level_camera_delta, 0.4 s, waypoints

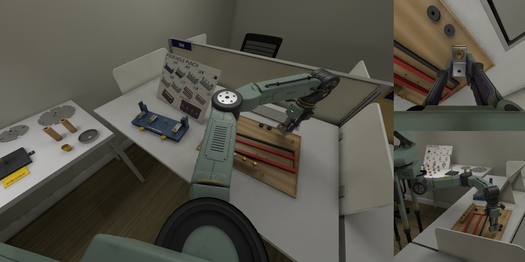R 439 473 442, 0 100 1, 97 0 25, 26. Base. Head 12 48. Camera 544, 0 74 67, 100 0 0

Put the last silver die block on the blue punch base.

R385470513499444500491 B500500500
